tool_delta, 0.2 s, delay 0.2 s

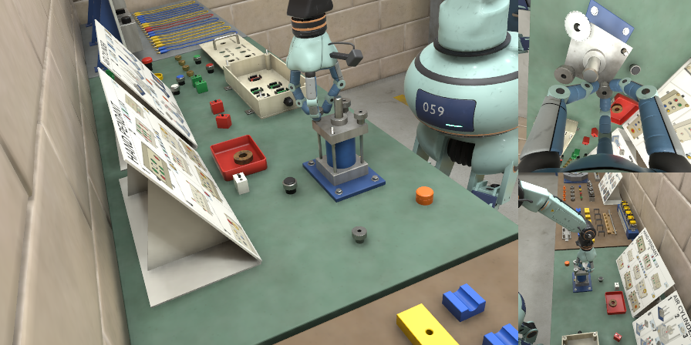R 52 397 798, 0 100 1, -95 0 -31, 19, tips 0 -18 146, 15 8 146, -15 10 146. Base. Camera 546, -8 55 83, 99 15 0

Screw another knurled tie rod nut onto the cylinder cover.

R500500499500500532485t500511495i484493491m514491492 B500500500
